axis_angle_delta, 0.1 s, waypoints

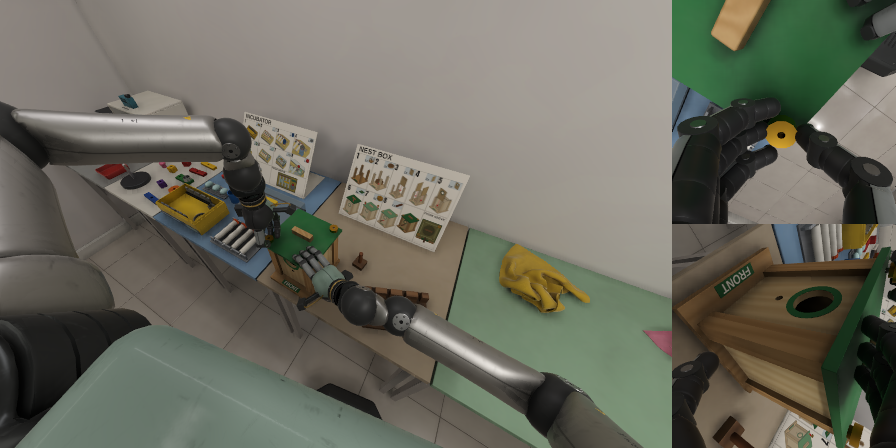R 419 204 139, 44 69 -58, 31 49 81, 114, tips 0 -65 144, 23 67 145, 0 67 145, -23 67 145. L 447 350 207, 4 1 -100, -95 -32 -4, 20, tips 0 18 145, 23 -12 145, 0 -20 147, -23 -12 144. Base. Head 20 48. Camera 127 28 730, 63 22 -75, 34 -94 0

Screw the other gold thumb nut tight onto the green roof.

right position: -0.1 -0.1 -1.1; rotation: -0.88 0.47 0.09 2.1; gripper: 9.7; thumb: 0.0 0.0 0.0; index: 0.0 -1.6 0.4; middle: 0.0 -1.7 0.4; ring: 0.0 -1.7 0.4
left position: -0.1 0.2 -0.2; rotation: 0.00 0.05 -1.00 31.1; gripper: 0.5; thumb: 0.0 -0.7 -0.3; index: 0.0 0.0 0.0; middle: 0.0 1.1 -0.3; ring: 0.0 0.0 0.0
base: 0.0 0.0 0.0
head: 0.6 -0.1
